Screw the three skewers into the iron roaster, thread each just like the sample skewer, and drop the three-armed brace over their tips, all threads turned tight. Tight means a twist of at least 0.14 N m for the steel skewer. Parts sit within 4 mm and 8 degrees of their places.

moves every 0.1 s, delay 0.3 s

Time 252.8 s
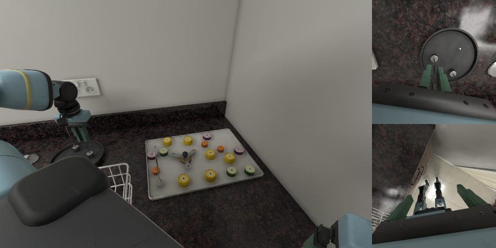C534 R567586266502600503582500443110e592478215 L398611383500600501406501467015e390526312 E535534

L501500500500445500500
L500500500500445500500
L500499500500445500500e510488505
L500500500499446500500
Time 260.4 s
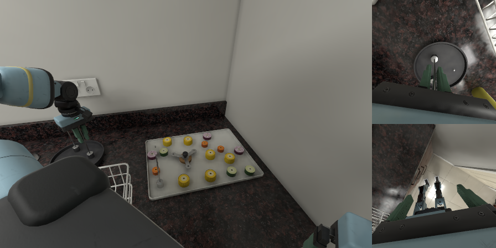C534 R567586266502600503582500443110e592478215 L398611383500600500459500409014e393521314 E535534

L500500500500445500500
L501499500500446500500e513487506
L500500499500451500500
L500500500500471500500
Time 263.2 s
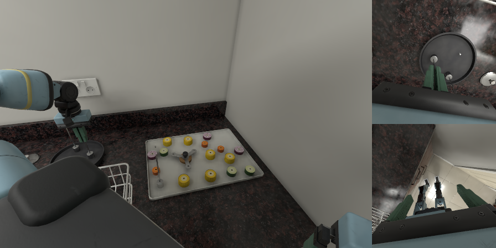C534 R567586266502600503582500443110e592478215 L398611383500600500400500499004e389528311 E535534

L500498501501554499500
L500498501501555499500
L500498501501555499500
L501498501501555499500
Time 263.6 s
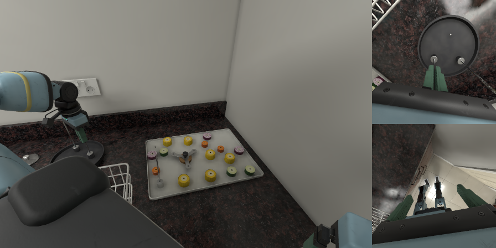C534 R567586266502600503582500443110e592478215 L398611383500600500440500580004e387531311 E535534

L500498501501555499500
L500498501501555499500e499500498
L500498500501555500500
L500498500501555500500
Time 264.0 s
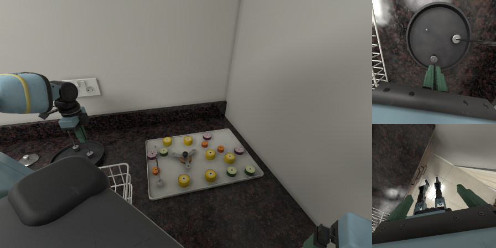C534 R567586266502600503582500443110e592478215 L398611383500600500508500600004e386534310 E535534

L500498500501555500500
L500498500501550500500
L500498500501530499500
L500498500500510499500
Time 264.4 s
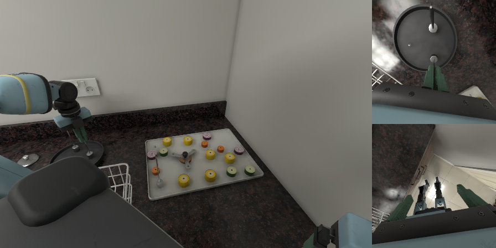C534 R567586266502600503582500443110e592478214 L398611383500600500579500561004e386535309 E535534

hold
hold
L500498499500500499510
hold
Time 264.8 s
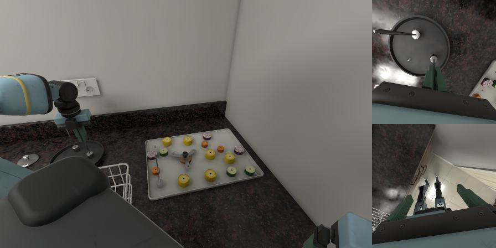C534 R567586266502600503582500443110e592478214 L398611383500600500596500528004e386535310 E535534

hold
hold
L500501500500494500500
L500501501500474500500
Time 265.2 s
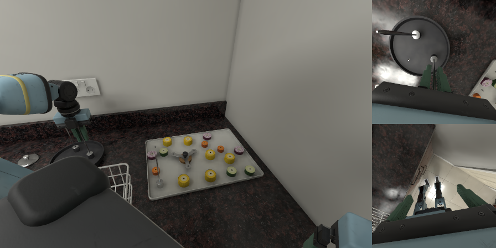C534 R567586266502600503582500443110e592478215 L398610383501600500596499528014e386535310 E535534

L501500500500454500500
L501500500499445500500
L500500500499443499500e503494502
L500500500500444499500
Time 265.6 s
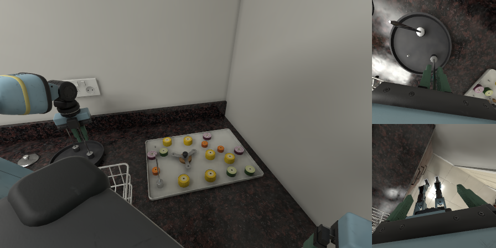C534 R567586266502600503582500443110e592478215 L398611383500600501579499561014e386534310 E535534

L500500500500444500500
L500499500499443500500
L500500500499443500500
L500500500500444500500
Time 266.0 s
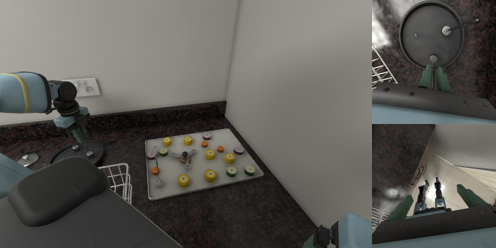C534 R567586266502600503582500443110e592478214 L398610383501600500495500600014e387532310 E535534

L501500500500444500500
L500500500499443500500
L500500500499443500500e504493503
L500499500500443500500
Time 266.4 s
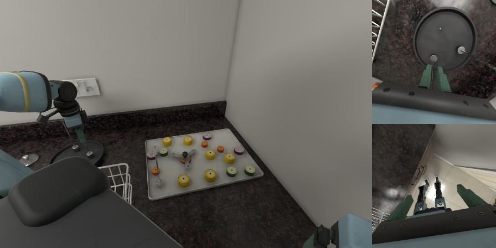C534 R567586266502600503582500443110e592478214 L398610383501600500421500562014e387530310 E535534

L500499500500444500500
L501500500500444499500
L500500501500449499500e505492503
L500500500499469500500
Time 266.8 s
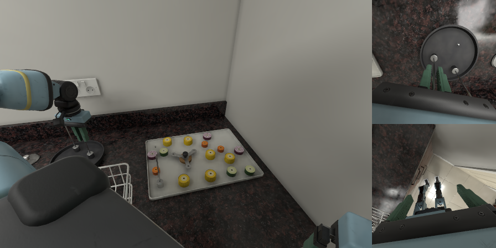C534 R567586266502600503582500443110e592478215 L398611383500600500400500491014e389528312 E535534

hold
hold
L500500500501500500485
hold
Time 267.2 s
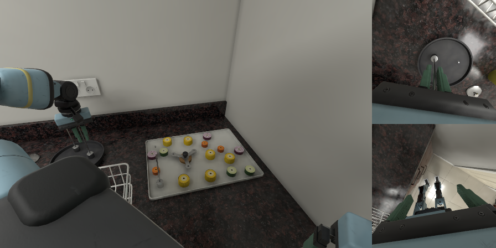C534 R567586266502600503582500443110e592478215 L398610384500600500416500446014e391526313 E535534

hold
hold
L501500500500501499500
L501500500500514499500
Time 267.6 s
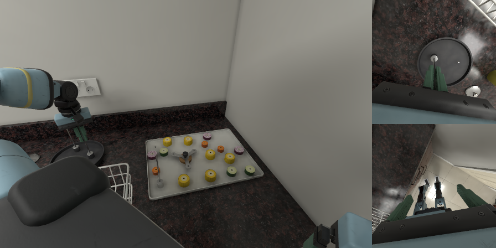C534 R567586266502600503582500443110e592478215 L398611383500600500416500446004e391525312 E535534

L501500500500535499500
L500500500501548499500
L500500501501551500500
L500500501501552499500e497505498
L500500500500552499500
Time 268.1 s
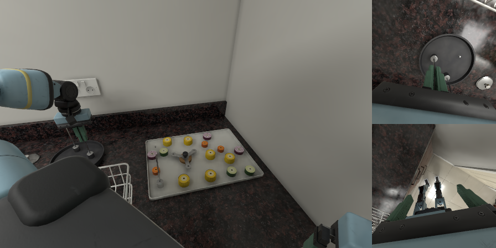C534 R567586266502600503582500443110e592478215 L398611383500600500401500487005e389528312 E535534

L500500500500539500500
L500500500500518499500
hold
hold
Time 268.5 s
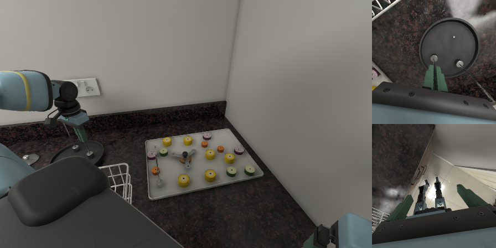C534 R567586266502600503582500443110e592478214 L398611383500600500416500555004e388530311 E535534

L499500500500499500533
hold
L500500500500500499500
hold
